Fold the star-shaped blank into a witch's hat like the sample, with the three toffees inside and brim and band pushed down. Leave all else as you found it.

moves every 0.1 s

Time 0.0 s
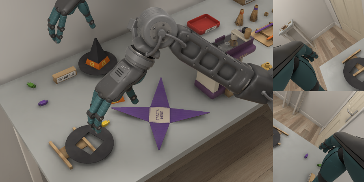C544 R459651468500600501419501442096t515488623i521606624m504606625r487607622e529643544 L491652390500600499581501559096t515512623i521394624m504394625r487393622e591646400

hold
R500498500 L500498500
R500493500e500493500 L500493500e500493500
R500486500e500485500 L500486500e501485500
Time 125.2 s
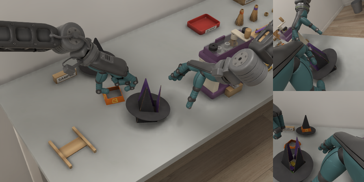C544 R537682439450586491465489593096t515490624i521603625m504603626r488603621e627584455 L489680435509600501401509492026t516482606i517425608m506456573r490459566e398590390

L497494501500500504500
hold
hold
hold
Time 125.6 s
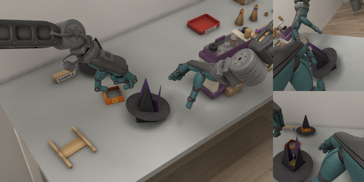C544 R537682439450586492465489593096t515491624i521603625m504603626r488603621e627584455 L488678435505600501400505492026t516482606i517425608m506456574r490459566e398590389

R493502499500501500500 L500499501499499500500
R484506497500502500500 L500497502498499500500
R472510495500502500500 L499496503
R465512493500503500500 L499497505498499500500
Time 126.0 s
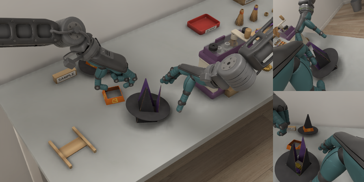C544 R529685438450586493467489594096t515491624i521603625m504603626r488603621e623588451 L488677436505600499401505490026t516482606i517425608m506456574r490459566e398590389

R464513494 L498501508495498500500
R467513495500501500500e475519488 L498504512493498500500
R472511497500501500500e477516492 L498505515492497500500
R475510497 L497507516491497499500
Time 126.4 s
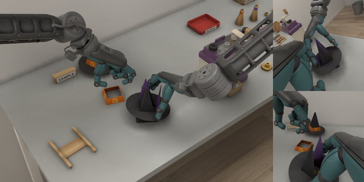C544 R515690436450586494470489595096t515491624i521603625m504603626r488603621e612596446 L487678441505599488401504486026t516482606i517425608m506456574r490459566e399592393

R481511497 L497510517490497499500e505508521
R487512499 L497511519489496500500
R493512499 L497513520489496500500
R497511498 L496515519489496499500
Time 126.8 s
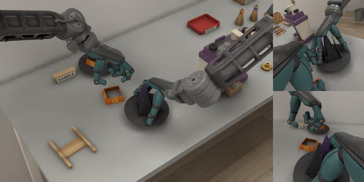C544 R510695435450586494470489595096t515490624i521603625m504603626r488603621e605600443 L486683447507597475402502481026t516482606i517425608m506456574r490459566e403596402

R499510499 L496514519489495498500
R501512500 L496513517490496499500
R502513499t500501500 L497510513492497499500
R502513499 L498507510494498499500
